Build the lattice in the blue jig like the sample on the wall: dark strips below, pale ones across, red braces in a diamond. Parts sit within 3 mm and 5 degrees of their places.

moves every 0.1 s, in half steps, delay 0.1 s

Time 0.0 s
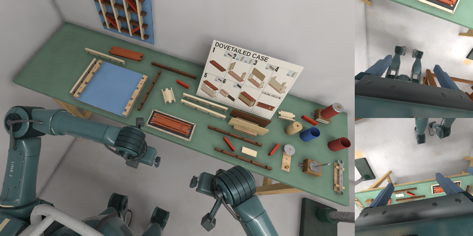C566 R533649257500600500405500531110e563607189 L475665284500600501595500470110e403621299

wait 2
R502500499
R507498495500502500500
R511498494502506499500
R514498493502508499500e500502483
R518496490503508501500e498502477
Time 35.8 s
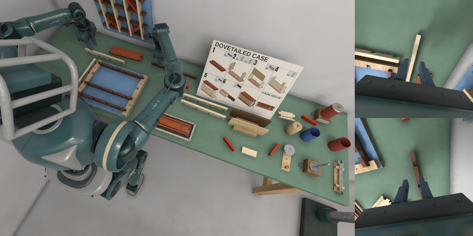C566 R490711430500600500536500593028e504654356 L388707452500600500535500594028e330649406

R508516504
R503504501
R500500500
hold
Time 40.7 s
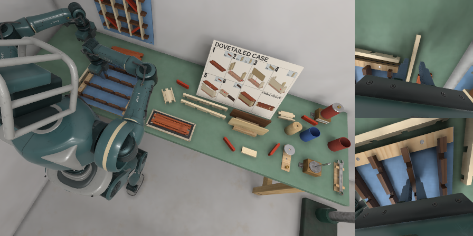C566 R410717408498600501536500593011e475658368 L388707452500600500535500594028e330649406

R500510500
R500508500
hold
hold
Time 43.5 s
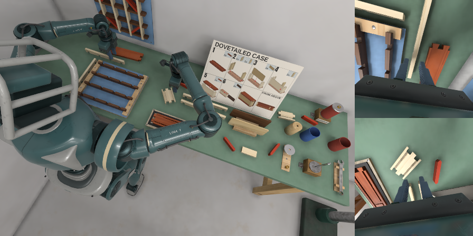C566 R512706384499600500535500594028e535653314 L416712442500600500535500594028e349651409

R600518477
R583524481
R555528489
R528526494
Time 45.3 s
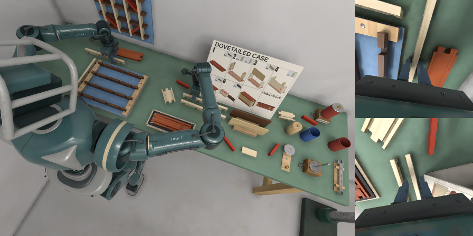C566 R534713378500600500535500594028e537656303 L416720442499600500534500594015e350654409

L500504500
L500502500
L500500500
L500492500
L500480500
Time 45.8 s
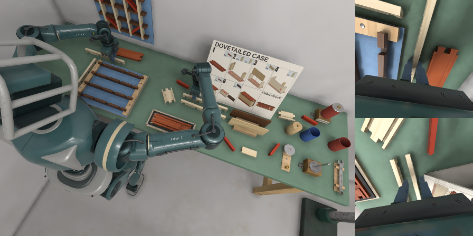C566 R534713378500600500535500594028e537656303 L416720442499600500534500594011e350654409

L500462500500492500500
L501450497500482500500
L500450489500464500500
L501458478500450500500
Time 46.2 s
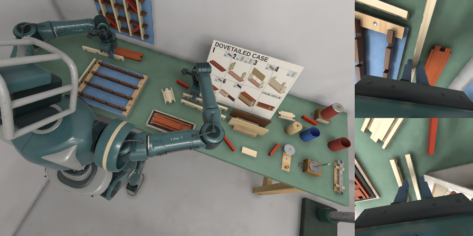C566 R534713378500600500535500594028e537656303 L416712441500600500524500597011e349650409

L501470468500444500500
L500478460498442501500
L501486455498440501500
L500492453500442500500
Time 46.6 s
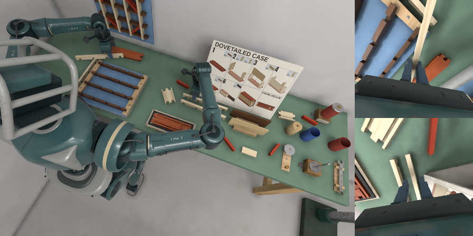C566 R534713378500600500535500594028e537656303 L417706434500600500482500598011e347646408

L500496453500442500500
L502498453500442500500
L502502453498442501500
L500504453498442501500
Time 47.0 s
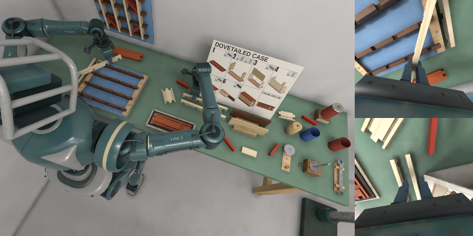C566 R534713378500600500535500594028e537656303 L417705423500600501442500581011e344644408

L501504455500442500500
L502506457500442500500
L500512464500450500500
L500516475498460501500
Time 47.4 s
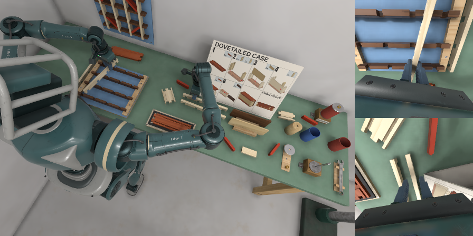C566 R534713378500600500535500594028e537656303 L417706414500600501413500550011e343643408

L500518487498474501500
L501516496500488500500
L500510500500496500500
L500502500
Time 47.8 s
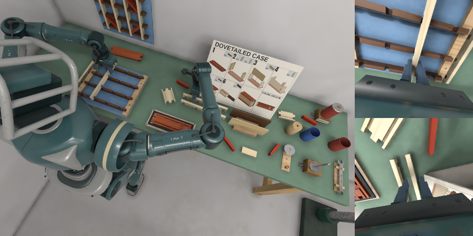C566 R534713378500600500535500594028e537656303 L417710411500600501406500535011e343644408

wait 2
L500500500
L499502498
L499504498e502494499
L499508498500498500500
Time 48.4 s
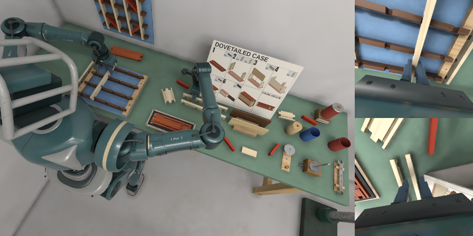C566 R534713378500600500535500594028e537656303 L417710411500600500406500535011e343644408

L500510500
L500512500
L500512500
L500512500
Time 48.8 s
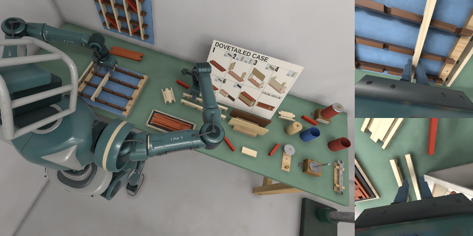C566 R534713378500600500535500594028e537656303 L417713411500600500406500534011e343645408

L500510500
L500510500
L500512500
L500512500
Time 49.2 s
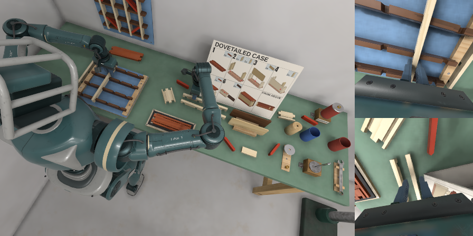C566 R534713378500600500535500594028e537656303 L417715411500600500406500534011e343646408

L500512500
L500512500
L500510500
hold
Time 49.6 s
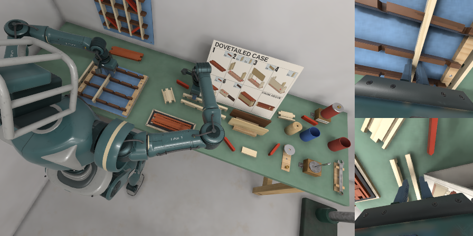C566 R534713378500600500535500594028e537656303 L417717411500600501406500534011e344647408

hold
hold
R500512500 L500500500500500500511
R500526500 L500498500
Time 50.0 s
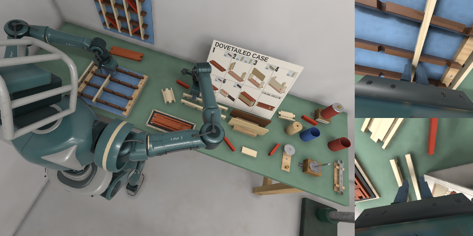C566 R534713378500600500535500594028e537656303 L417717411500600501406500534011e344647408

R500534500 L500496500
R498534501 L500490500
R498526501 L498466501
R500514500500500500472 L491442505
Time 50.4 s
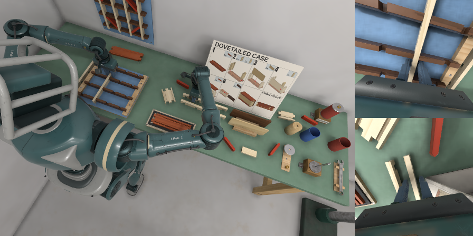C566 R534721378500600500535500594028e537658304 L417714411500600501406500534022e343645408

R500506500 L458442519
R500502500 L420458533500500500495
R500502500 L396480543
R500502500 L395498544
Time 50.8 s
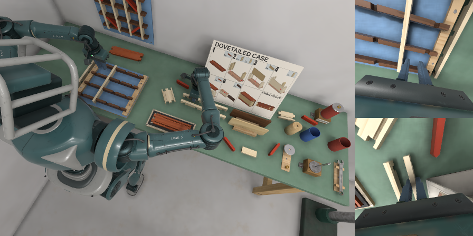C566 R534722378500600500535500594012e537659304 L405705416501600501406500534018e334642406

L405516538499502503500e426510471
R500500500 L422528532
R500494500 L452532521
R500486500 L478530510
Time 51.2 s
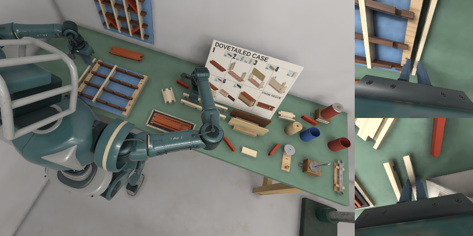C566 R534722378500600500535500594011e537659304 L386709424500600501406500535017e317645400

R500470500 L492518503
R496456501500504500500 L498506501
R469446507500518500500
R436446516500534500500e495478523
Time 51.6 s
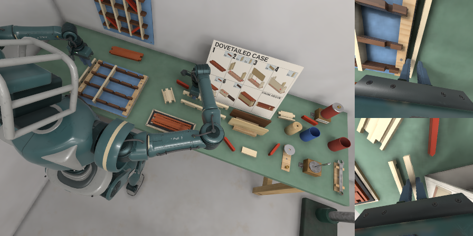C566 R532713379500600500541500591011e537656304 L385712424500600501406500535017e315647399

R405460525498546501500e491478541
R387476529498552501500
R380490532500554500500
R376494533500556500500
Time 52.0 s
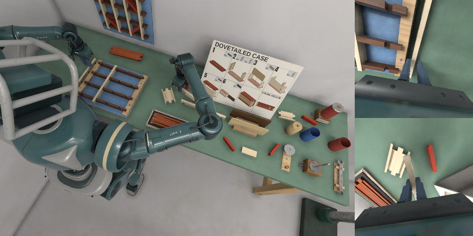C566 R512707385500600500568500574011e535653311 L385712425500600501406500535017e315647399

R375498532500556500500
R376500533500556500500
R376500533500556500500
R376500533501556502500e447488583
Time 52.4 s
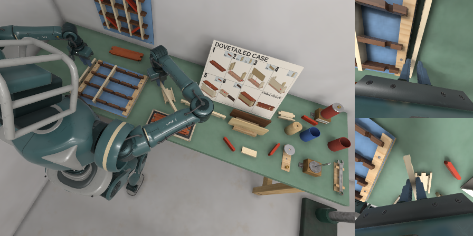C566 R485706392500600500592500540011e529652328 L385712424500600501406500535017e315647399

R376500533501556502500
R378500533500554500500
R378504533500554500500
R378506533502554499500
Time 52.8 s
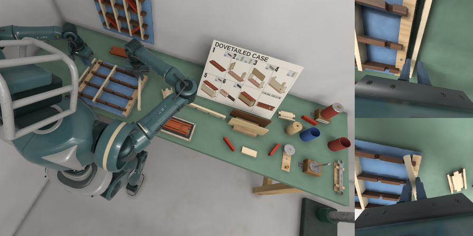C566 R454707400500600500600500495011e510650351 L385712424500600501406499535017e315647399

R395510527502548499500
R418514521501538502500
R452518513501524502500
R481518507500512500500
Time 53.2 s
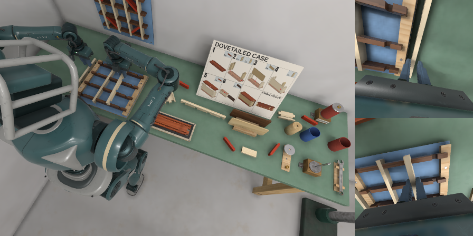C566 R436709405500600500595500468011e498651360 L385712425500600501406500535017e315647399

R497512503
hold
R502500499
hold
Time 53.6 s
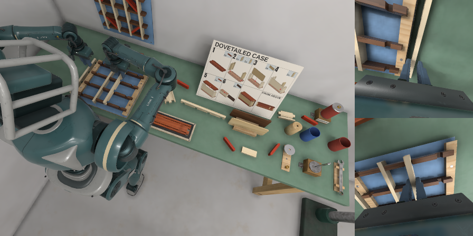C566 R435711405500600500594500465011e495652361 L385712424500600501406500535017e315647399

hold
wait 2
R497502499502500499500
R497504499
R500508500
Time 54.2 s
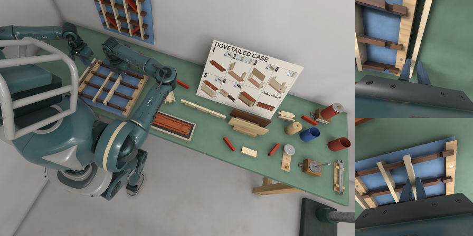C566 R435712405501600501594500465011e495652361 L385712424500600501406500535017e315647399

R500510500
R500512500
R500512500
R500512500
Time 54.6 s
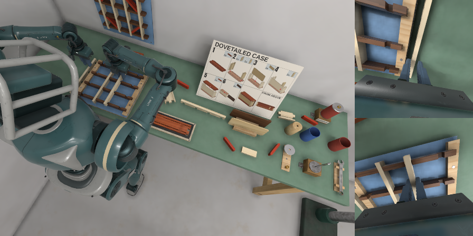C566 R435714405501600501594500465011e495653361 L385712424500600501406500535017e315647399

R500510500
R500510500
R500512500
R500512500
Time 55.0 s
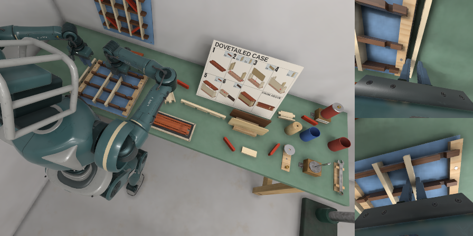C566 R435717405501600501594500465011e495655361 L385712424500600501406500535017e315647399

R500510500
R500510500
R500510500
R500506500
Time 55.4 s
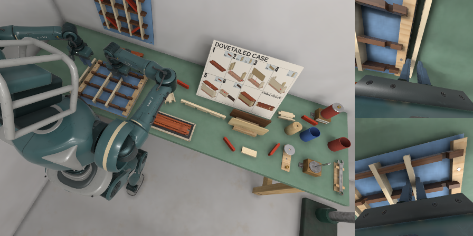C566 R435719405501600501594500465011e495656361 L385712424500600501406500535017e315647399

hold
hold
R500500500500500500511 L500514500
R500498500 L500526500
R500496500 L500534500
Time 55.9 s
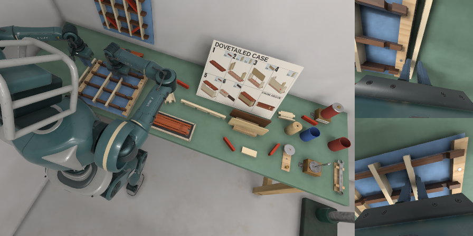C566 R435719405501600501594500465020e495656361 L385714424500600501406500535017e315648399

R500490500 L500532500
R502466499500498500500 L500524500
R511442496500492500500 L500514500500498500483
R546446481500476500500 L500506500
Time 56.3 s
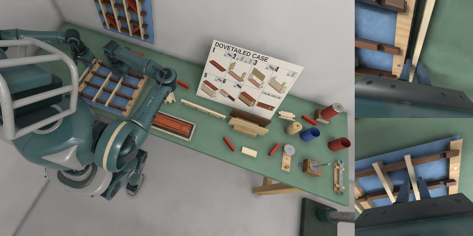C566 R435714405501600501594500466022e496654361 L385720425500600501406500534016e315650399

R586464467500460500506 L500504500500500500500
R609480459498452501500
R611490459497450499500 L500506500
R612496458499450498500 L500504500
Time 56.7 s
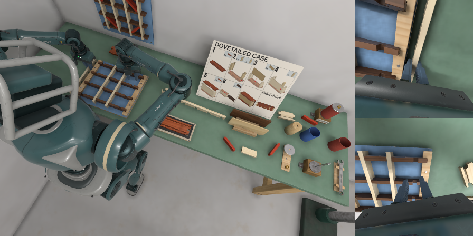C566 R457706397500600501600500500028e514651348 L385720424500600501406500534011e315650400

R612498458500452500500e574498414 L500502500
R611500459498452501500 L500494500
R611500459497450499500 L500482500
R612500456499450498500 L502458499
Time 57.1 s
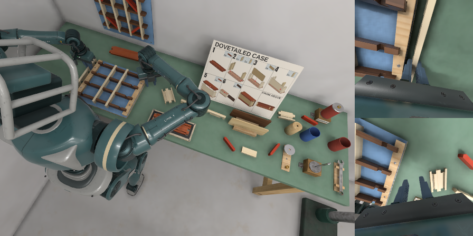C566 R479706388500600501595500532028e526651333 L385719424500600501406500534011e315650400

R612500456500450500500 L509438497
R611500459498450501500 L536436483e522468507
R611502459498450501500 L562452472e549468519
R611506459500450500500 L570480469
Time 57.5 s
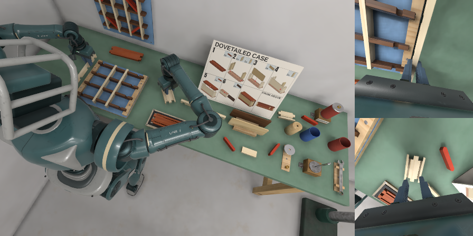C566 R506706378499600500573500568028e536653309 L392706421500600501406500534011e320644401

R609512459500450500500 L560508472
R595518464499454498500 L534522484
R580524469499462498500 L511522494
R553526481500472500500 L500512500
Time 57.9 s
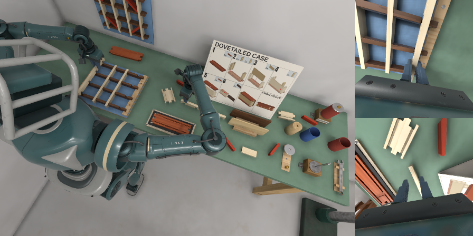C566 R525709370500600500550500587028e538655297 L400709417500600501406499534011e327644404

R528526490500482500500 L498504501
R511516496499490498500
hold
hold
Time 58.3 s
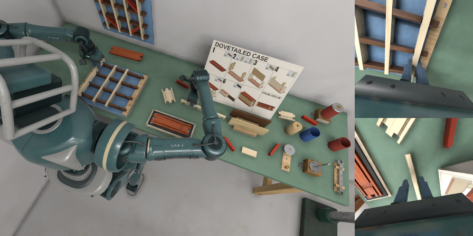C566 R531713368500600500539500592028e538657293 L400710417500600501406500534011e327644404

hold
L500502500
hold
L500506500
L500510500
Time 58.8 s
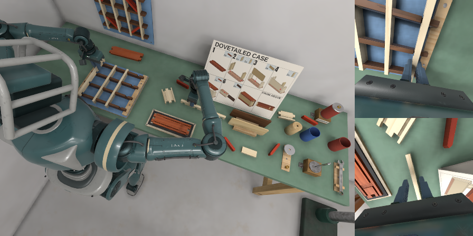C566 R531713368500600500539500592028e538657294 L400710417500600501406500534011e327645404

L500512500
L500510500
L500510500
L502510499
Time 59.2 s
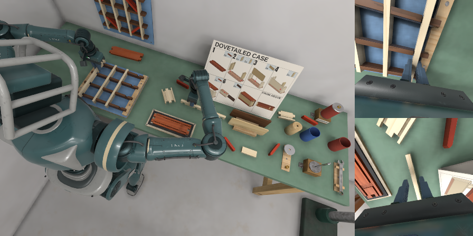C566 R531713368500600500539500592028e538657294 L400712417500600501406500534011e327646404

L502512499
L500512500
L498512501
L498514501
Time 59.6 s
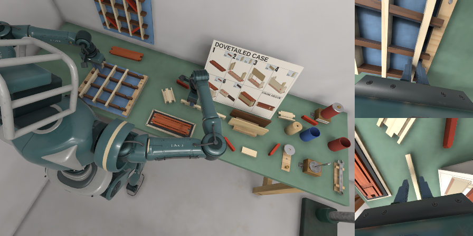C566 R531713368500600500539500592028e538657294 L400715417500600501406500534011e328647405

L500514500
L500510500
R500500500
hold
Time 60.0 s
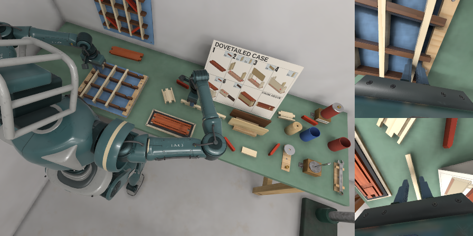C566 R531713368500600500539500592028e538657294 L400717417500600501406500534011e328648405

hold
R500514500 L500500500500500500510
R500526500 L500498500500500500507
R500534500e502502499 L500496500
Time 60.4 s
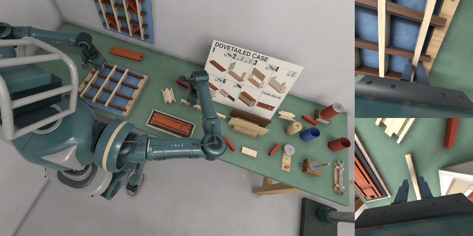C566 R531715368500600500539500592028e538657294 L400717417500600501406500534016e328648405

R500534500 L500490500
R501524502 L499466498
R500514500501500502472 L503442490500502500500
R500506500 L517444452500508500500
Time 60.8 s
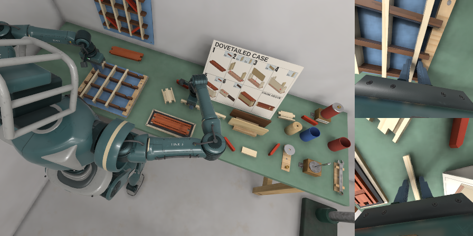C566 R531721368500600500539500592028e538658294 L400712417500600501406500534018e327646404

R500504500 L530462411500514500510e522468501
L538480391500516500500
R500502500 L539492389500514500500
L538498387498514501500
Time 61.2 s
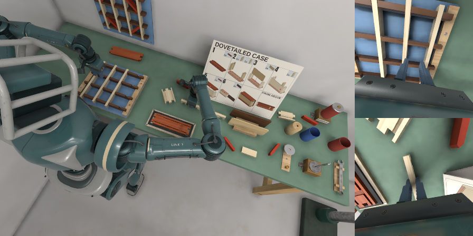C566 R531722368499600500539500592011e538658294 L407705398500600501410500543028e332640405

R500500500 L538502387498514501500
R500494500 L536508398500514500500
R500486500 L529512415500512500500
R500470500 L519514440497508499500
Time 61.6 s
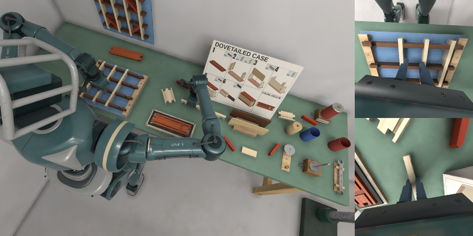C566 R531721368499600500539500592011e538658294 L415706375500600502415499552028e347638407

R496456499499504498500 L511516464497506499500
R475444500499518498500 L505510483
R449444501500534500500 L502504495
R420458501500546500500
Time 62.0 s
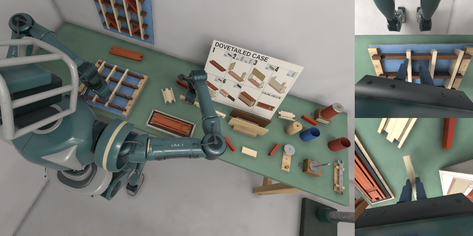C566 R526710368500600500551500586011e538656294 L417708368500600501417500555028e355639407

R399476502500550500500e497486529
R391490505500552500500
R388498508500554500500
R389500516498554501500
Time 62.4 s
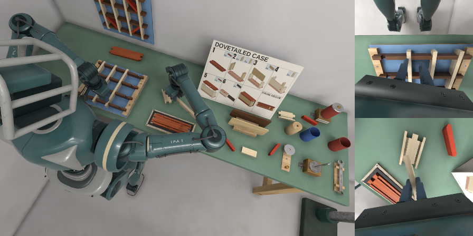C566 R506706369500600501577499564011e537654300 L417708368500600501417500555028e355639407

R390500526501554502500
R394500537501554502500e473488592
R400500546500554500500
R406500557500554500500
